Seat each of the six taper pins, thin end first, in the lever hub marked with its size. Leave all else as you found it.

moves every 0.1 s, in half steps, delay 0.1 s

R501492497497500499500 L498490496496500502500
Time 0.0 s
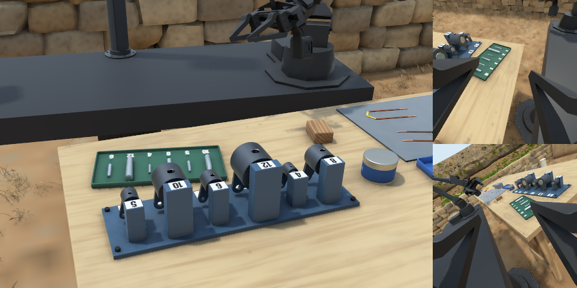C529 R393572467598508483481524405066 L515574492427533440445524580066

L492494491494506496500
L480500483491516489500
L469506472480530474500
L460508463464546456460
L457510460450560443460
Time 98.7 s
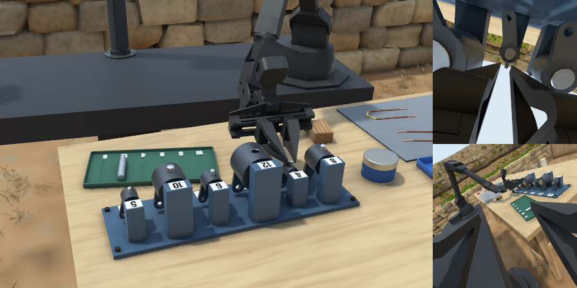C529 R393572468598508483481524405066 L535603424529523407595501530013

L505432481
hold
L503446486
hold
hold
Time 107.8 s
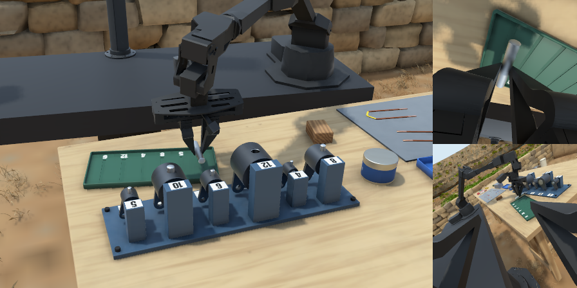C529 R393572468598508483481524405066 L492612446490596525402495482012

hold
L502488490498506505500
hold
hold
L500474489493500503500
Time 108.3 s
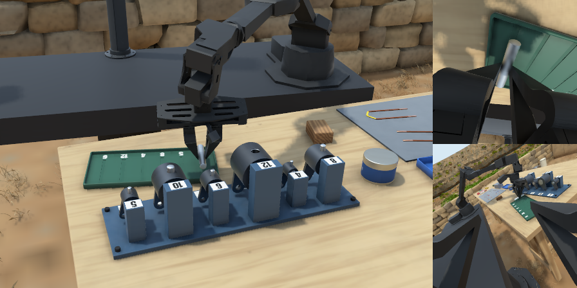C529 R393572468598508483481524405066 L493614446490596527401493488012

L502474488491500504500
L503490492493500503500
L506506498496500502500
L505504496
L504498494496498502500
L503494492
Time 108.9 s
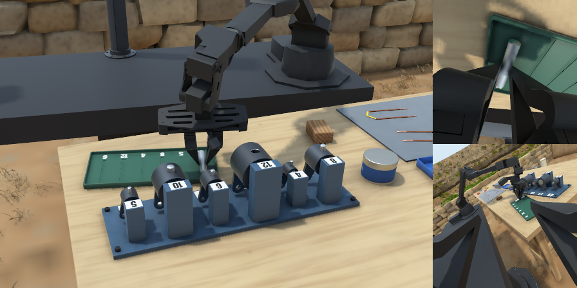C529 R393572468598508483481524405066 L493618447490596527401493488012

hold
hold
L504490494498500501510
L504490494498500501508
hold
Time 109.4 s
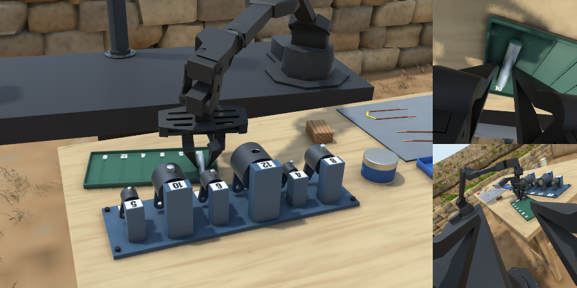C529 R393572468598508483481524405066 L493618446490596527401493488020

L503488492
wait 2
L502462490493500503500
L502438490488498503500
L500416496482498503500
L496398500472494501500
L491398510452490494500
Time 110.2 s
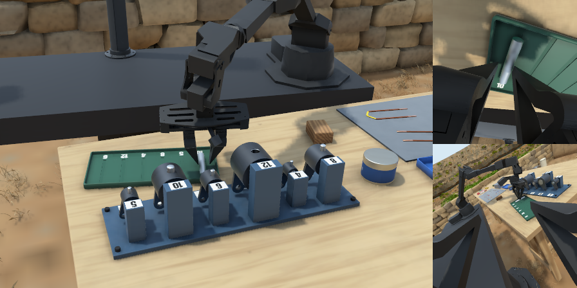C529 R393572468598508483481524405066 L494614446490597523401493487020

L488414523434488487500
L485436530421492488500
L485458532416498492500
L489482526428504498500
L495498519444508502500
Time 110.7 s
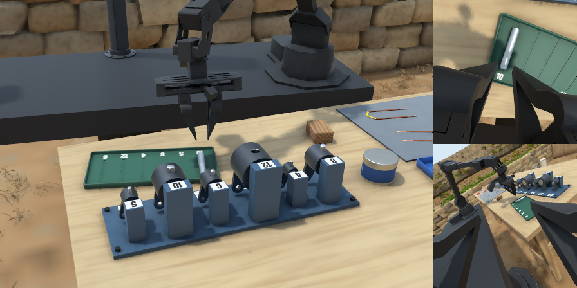C529 R393572468598508483481524405066 L493608452499598478402495482020

L497516514468508501500
L499526509485506500500
L500516504494504500500
hold
hold
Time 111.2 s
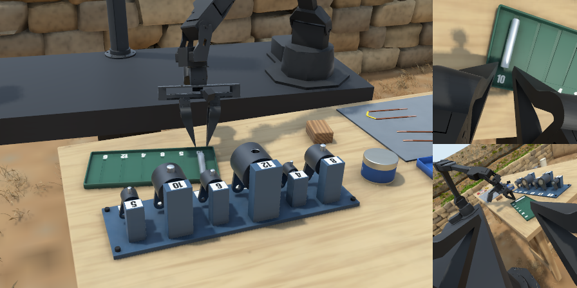C529 R393572468598508483481524405066 L493614455499594467401494486020

hold
hold
L500502494498500501500
L503512492
L504518490
L505518491498498501500
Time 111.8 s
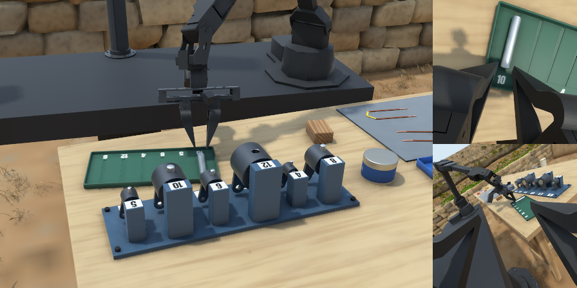C529 R393572468598508483481524405066 L493616455499594467401494487020

L505514491
L503510492
hold
hold
hold
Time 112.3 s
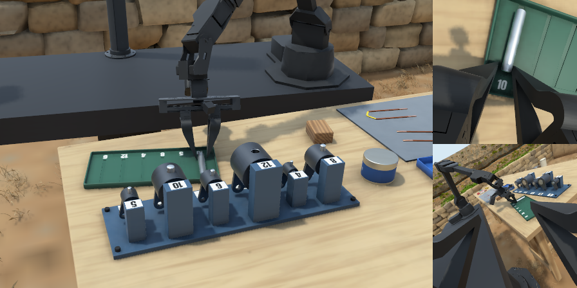C529 R393572468598508483481524405066 L493619454499594467401495486020

L501494493498498501480
hold
hold
hold
hold
